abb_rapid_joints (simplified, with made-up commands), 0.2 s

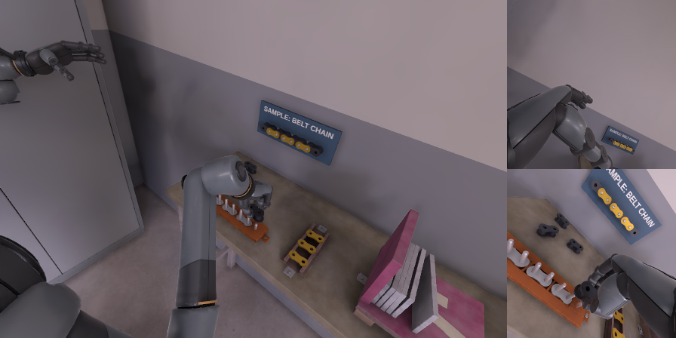R joints -2 35 2 124 8 -90 36, 495 -422 79, -1 -14 -99, 89 -46 5, 13, tips 17 31 123, 25 60 124, 6 60 124, -13 42 57. L joints 46 73 -47 97 8 27 139, 628 126 365, -3 -98 -19, -92 10 -39, 96, tips 17 13 122, 29 -106 123, 6 -107 125, -18 -107 121. Torso joints 647. Base. Camera 33 -461 568, 80 10 -60, 20 -97 10
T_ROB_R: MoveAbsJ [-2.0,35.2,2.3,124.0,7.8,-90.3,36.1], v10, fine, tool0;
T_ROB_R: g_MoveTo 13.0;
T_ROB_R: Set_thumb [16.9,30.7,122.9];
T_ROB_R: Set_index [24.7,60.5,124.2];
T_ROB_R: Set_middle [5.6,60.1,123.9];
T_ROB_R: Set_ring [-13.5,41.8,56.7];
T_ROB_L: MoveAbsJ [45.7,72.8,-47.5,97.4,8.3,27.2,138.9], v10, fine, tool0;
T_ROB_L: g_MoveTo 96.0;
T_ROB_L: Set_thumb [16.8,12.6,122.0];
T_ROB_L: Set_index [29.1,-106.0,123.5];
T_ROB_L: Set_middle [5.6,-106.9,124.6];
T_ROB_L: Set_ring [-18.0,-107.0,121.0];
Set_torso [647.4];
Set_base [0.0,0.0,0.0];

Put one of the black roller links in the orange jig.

T_ROB_R: MoveAbsJ [-1.8,35.2,2.3,123.9,8.1,-90.7,35.9], v10, fine, tool0;
T_ROB_R: g_MoveTo 0.6;
T_ROB_R: Set_thumb [18.0,40.8,120.5];
T_ROB_R: Set_index [24.4,55.4,123.0];
T_ROB_R: Set_middle [5.6,55.9,122.3];
T_ROB_R: Set_ring [-13.3,41.1,57.5];
